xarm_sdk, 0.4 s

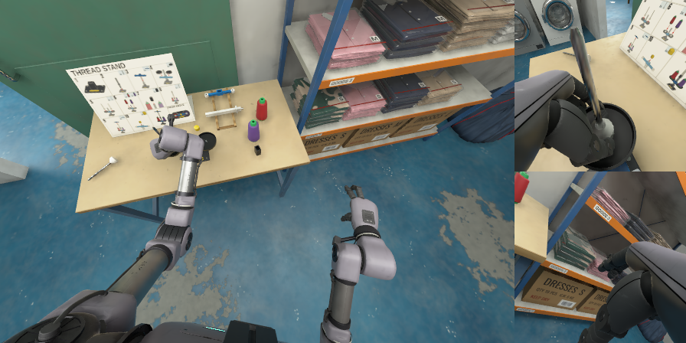R 408 -291 119, 42 -6 -90, 90 -4 43, 96, tips 15 -12 123, 26 105 124, 5 106 125, -11 40 66, -27 38 59. L 546 436 109, 45 6 -89, 32 -94 10, 12, tips 15 -28 124, 22 -66 125, 5 -44 73, -11 -40 65, -27 -38 58. Base. Head 9 67. Camera 218 9 739, 39 6 -92, 16 -99 0
right.set_servo_cartesian([408.3, -290.6, 118.9, 154.8, 2.1, 86.2])
right.set_gripper_position(850)
right.move_thumb(14.7, -11.9, 122.8)
right.move_index(25.9, 105.4, 124.4)
right.move_middle(5.0, 106.1, 125.3)
right.move_ring(-11.3, 40.1, 65.8)
right.move_little(-27.0, 37.5, 59.2)
left.set_servo_cartesian([546.1, 435.8, 109.1, 173.7, -26.7, 21.9])
left.set_gripper_position(110)
left.move_thumb(14.7, -27.6, 123.6)
left.move_index(22.2, -66.2, 124.7)
left.move_middle(5.0, -44.0, 72.6)
left.move_ring(-11.3, -39.7, 64.8)
left.move_little(-27.1, -37.9, 58.4)
base.move(0.0, 0.0, 0.0)
head.move(9.2, 66.6)

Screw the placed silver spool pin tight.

right.set_servo_cartesian([407.6, -289.9, 118.6, 154.8, 2.1, 86.2])
right.move_thumb(14.8, -12.2, 123.6)
right.move_index(25.5, 105.6, 124.7)
right.move_middle(5.0, 106.2, 125.3)
right.move_ring(-11.5, 40.1, 65.3)
right.move_little(-27.1, 37.5, 59.1)
left.set_servo_cartesian([545.1, 440.5, 109.8, 174.4, -27.9, -22.5])
left.set_gripper_position(0)
left.move_thumb(17.5, -53.2, 114.5)
left.move_index(20.1, -42.7, 115.3)
left.move_middle(5.0, -44.0, 68.4)
left.move_ring(-11.3, -39.7, 60.3)
left.move_little(-27.1, -37.9, 54.9)
